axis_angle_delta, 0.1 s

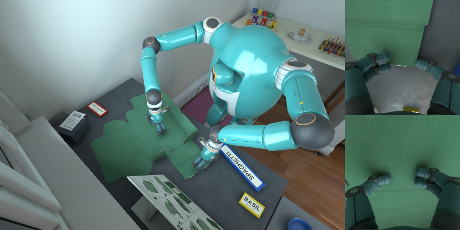R 483 -98 2, 2 2 -100, 1 100 2, 46, tips 0 -31 129, 12 32 131, -12 31 131. L 406 214 8, 14 0 -99, -99 2 -14, 48, tips 0 34 130, 12 -31 130, -12 -31 130. Base. Camera 752 444 838, -36 -53 -77, -83 56 1

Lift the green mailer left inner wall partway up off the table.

right position: -0.3 -0.2 -1.9; rotation: -0.97 0.21 0.09 1.2; gripper: 5.3; thumb: 0.0 0.0 0.3; index: 0.0 1.1 0.7; middle: 0.0 0.1 0.1
left position: 0.4 -0.1 0.6; rotation: -0.03 -1.00 0.00 1.8; gripper: 3.3; thumb: 0.0 -0.6 -0.2; index: 0.0 0.0 0.0; middle: 0.0 0.1 0.0
base: 0.0 0.0 0.0
